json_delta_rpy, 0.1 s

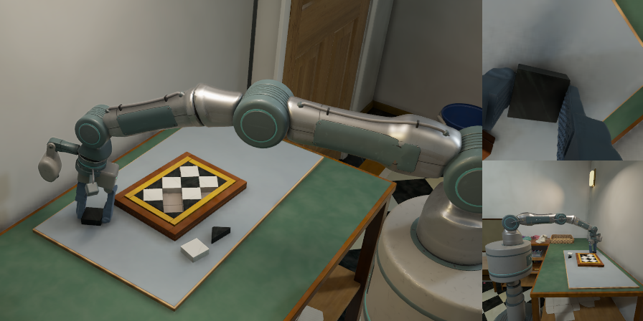R 809 261 34, 18 10 -98, 85 49 20, 45. Base. Camera -73 1024 972, 43 -71 -56, -83 -55 6

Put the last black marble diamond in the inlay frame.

{"arm": {"position": {"x": -1.1, "y": -0.8, "z": -0.1}, "grip": 0.42}}
